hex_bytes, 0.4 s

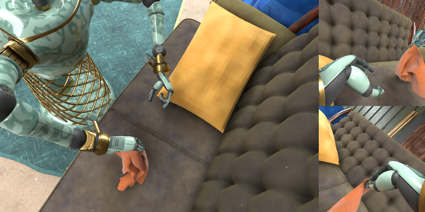R 21 691 162, 53 85 0, 85 -52 -9, 0, tips 13 35 105, 14 46 106, 5 38 53. L 84 774 359, -42 52 -74, -82 14 56, 29, tips 13 -11 104, 13 -67 105, 5 -37 63. Camera 1317, 11 91 41, 99 -12 0

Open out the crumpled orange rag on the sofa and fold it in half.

9DB9D0474795825886FFB8008008008008008008008008008047E67E28008D0802A53800800800800800800800800800
